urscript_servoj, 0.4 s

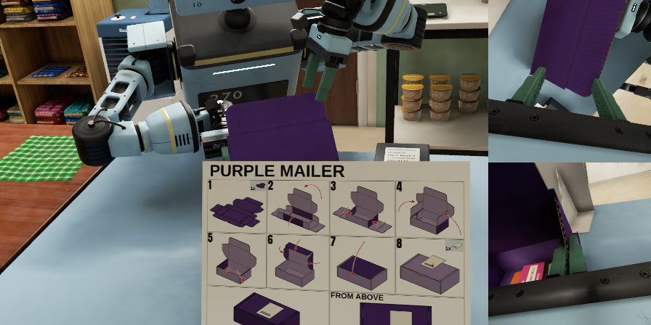R joints 111 31 -92 131 -9 -102 92, 562 -100 120, 99 -4 -12, -4 -100 -3, 2. L joints 140 24 -69 75 108 -103 -27, 572 91 269, 0 -33 -94, -100 -7 3, 70. Torso joints 251. Base. Camera 1641 -196 695, -88 10 -47, 17 98 -10
servoj([1.9452, 0.5481, -1.6116, 2.2847, -0.1636, -1.7782, 1.6141]) # right
rq_move(250) # right
servoj([2.4488, 0.4172, -1.2011, 1.3016, 1.8817, -1.7933, -0.4698]) # left
rq_move(92) # left
set_torso([0.251])
set_base([0.000, 0.000, 0.0000])

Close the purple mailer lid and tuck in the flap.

servoj([1.9454, 0.5471, -1.6095, 2.2815, -0.1560, -1.7786, 1.6126]) # right
rq_move(254) # right
servoj([2.3942, 0.3590, -1.2489, 1.3881, 1.8161, -1.6558, -0.4660]) # left
set_base([0.000, 0.000, 0.0001])
